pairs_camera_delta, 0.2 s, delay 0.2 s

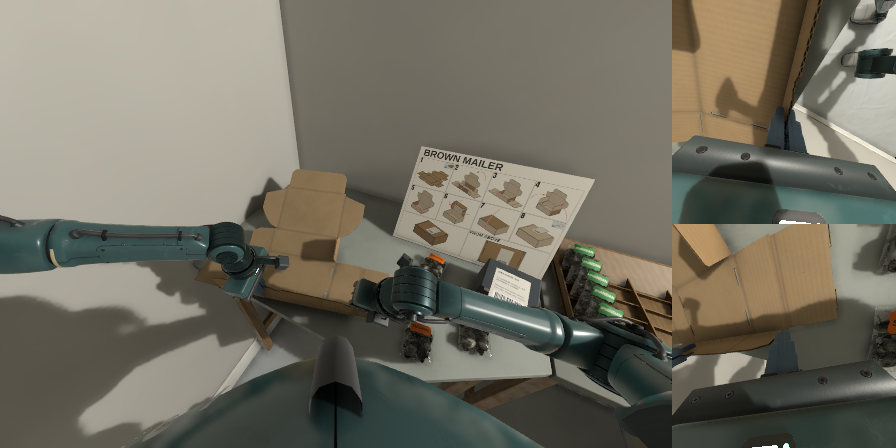R 62 191 518, -26 43 86, 92 38 9, 0. L -189 166 566, 4 63 77, -22 76 -61, 3. Base. Head 0 43. Camera 560, 0 -73 -68

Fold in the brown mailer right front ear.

R: position x=-43 y=+5 z=+17 rotation rx=-4.3 ry=-1.8 rz=-0.3 | L: position x=+0 y=+2 z=+2 rotation rx=-0.2 ry=+0.2 rz=+0.4 grip=-3 | base forward=+0 left=+0 turn_left=+0.0
